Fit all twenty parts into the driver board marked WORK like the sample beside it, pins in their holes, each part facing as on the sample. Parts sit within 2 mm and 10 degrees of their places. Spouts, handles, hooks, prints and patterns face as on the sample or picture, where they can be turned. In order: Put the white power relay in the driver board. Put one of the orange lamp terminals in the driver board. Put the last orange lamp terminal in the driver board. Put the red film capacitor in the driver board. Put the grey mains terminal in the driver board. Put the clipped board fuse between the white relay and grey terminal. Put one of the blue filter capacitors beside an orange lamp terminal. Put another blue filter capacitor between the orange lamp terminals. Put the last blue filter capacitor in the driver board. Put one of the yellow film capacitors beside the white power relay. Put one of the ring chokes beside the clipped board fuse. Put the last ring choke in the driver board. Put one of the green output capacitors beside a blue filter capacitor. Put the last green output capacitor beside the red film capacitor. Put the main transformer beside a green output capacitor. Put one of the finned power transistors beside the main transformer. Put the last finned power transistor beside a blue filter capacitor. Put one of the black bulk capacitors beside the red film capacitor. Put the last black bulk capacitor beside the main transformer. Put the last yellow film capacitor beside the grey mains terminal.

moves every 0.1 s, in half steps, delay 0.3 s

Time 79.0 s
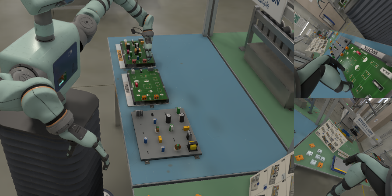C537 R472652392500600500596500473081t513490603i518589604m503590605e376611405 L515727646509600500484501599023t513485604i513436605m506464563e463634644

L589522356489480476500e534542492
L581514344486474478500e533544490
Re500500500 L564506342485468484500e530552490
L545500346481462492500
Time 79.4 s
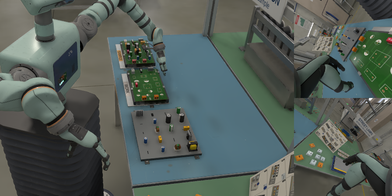C537 R472652391500600500596500473081t513490603i518589604m503590605e376611405 L534733624525597499479507598023t513485604i513436605m506464563e471640643

L523494358480458500500
L501488374483456508500
L482484393485456514500e501568494
L468478414486458518500e494568495
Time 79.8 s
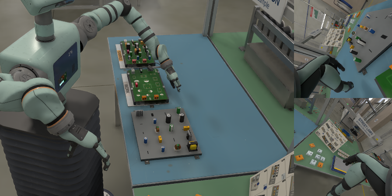C537 R472653391500600500596500473081t513490603i518589604m503590605e376611405 L549736591536593495458521589023t513485604i513436605m506464563e478651640

L458474434490460523500e488568494
L451472454492464523500e482566493
L447470472497470522500e476560498
L446468488498474521500e475554496
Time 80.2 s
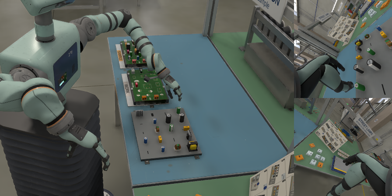C537 R472652391500600500596500473081t513490603i518589604m503590605e376611405 L546733566527596495430524567023t513485604i513436605m506464563e479665638

L449468498502478519500e475546496
L453472508504482515500e476540495
L460474513504486512500e478534497
L466480515504488509500e480528497
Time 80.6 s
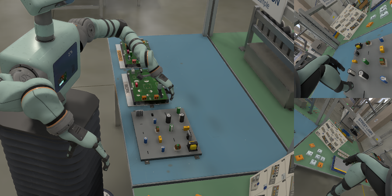C537 R472653391500600500596500473081t513490603i518589604m503590605e376611405 L533726559509599496411510545023t513485604i513436605m506464563e474678637

L475482514505492506500e486518498
L484488509502496503500e492510499
L491494504501498502500e496506498
hold
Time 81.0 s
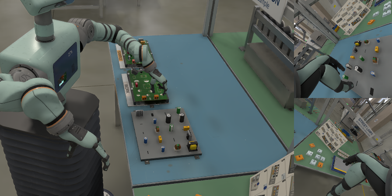C537 R472652391500600500596500473081t513490603i518589604m503590605e376611405 L525722562501600499407501536023t513485604i513436605m506464563e469686637

hold
hold
hold
L496496488
L491496472
